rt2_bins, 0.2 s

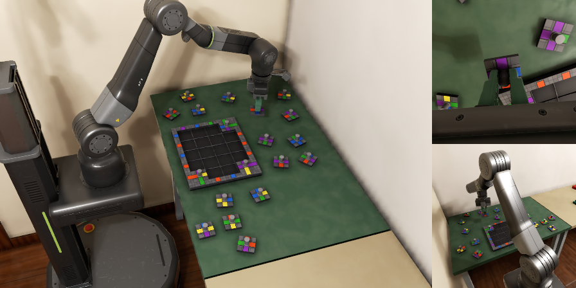R 639 77 91, -2 2 -100, -32 -95 -1, 14. Base. Camera 143 -1078 1079, 20 70 -69, 96 -28 0

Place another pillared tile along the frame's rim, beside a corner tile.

0 103 97 128 131 129 137 233 128 128 128
